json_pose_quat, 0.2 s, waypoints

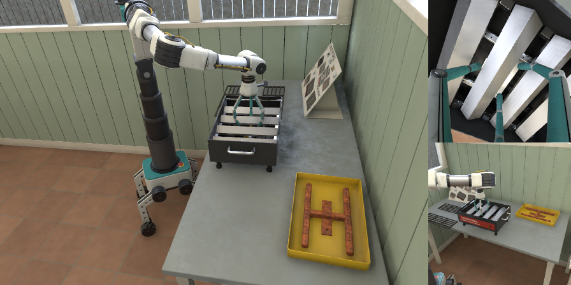R 399 -504 120, 0 0 -100, -48 -88 0, 92, tips 0 -53 199, 45 26 199, -45 26 200. Base. Camera -66 -1710 908, 19 80 -57, 95 -29 -9
{"arm": {"position": [0.399, -0.504, 0.120], "rotation": [0.001, -0.969, 0.248, -0.001], "gripper": 0.092, "thumb": [0.000, -0.053, 0.199], "index": [0.045, 0.026, 0.199], "middle": [-0.045, 0.026, 0.200]}, "base": [0.000, 0.000, 0.000]}

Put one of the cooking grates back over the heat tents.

{"arm": {"position": [0.399, -0.504, 0.154], "gripper": 0.096, "thumb": [0.000, -0.055, 0.199], "index": [0.048, 0.027, 0.199], "middle": [-0.047, 0.028, 0.200]}}
